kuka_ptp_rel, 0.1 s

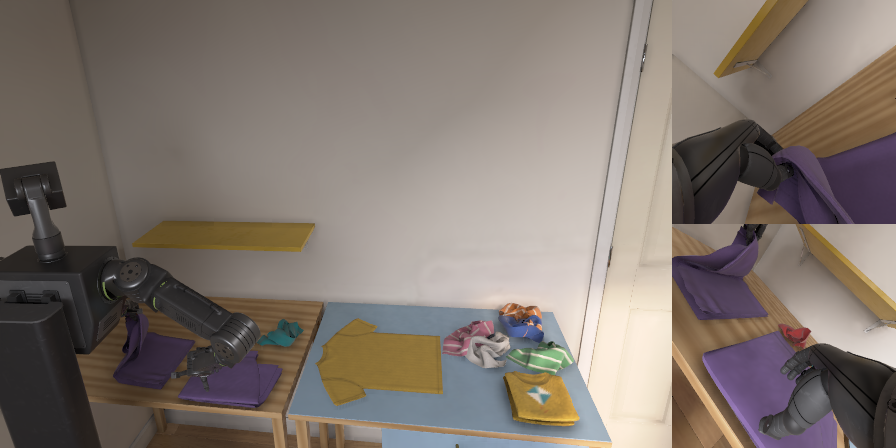R joints -53 65 -18 129 -43 -33 90, 239 -271 892, 17 4 -98, 96 21 18, 57, tips 13 4 104, 18 74 106, 4 74 105, -11 75 102, -23 76 91. L joints -3 2 -30 114 -35 -69 42, 472 83 966, 29 6 -96, -93 -20 -29, 2, tips 11 -37 103, 14 -52 105, 3 -52 104, -11 -48 102, -23 -48 92. Torso joints 880. Base. Camera -989 -876 1906, 93 12 -36, 11 -99 -5

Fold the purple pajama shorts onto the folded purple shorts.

R: PTP_REL {A1 -0.09, A2 0.11, A3 0.07, A4 0.12, A5 0.05, A6 -0.08, A7 0.02}
R: GRIP(57.6)
L: PTP_REL {A1 0.43, A2 -0.95, A3 -1.36, A4 -1.88, A5 -1.23, A6 0.36, A7 1.12}
L: GRIP(0.0)
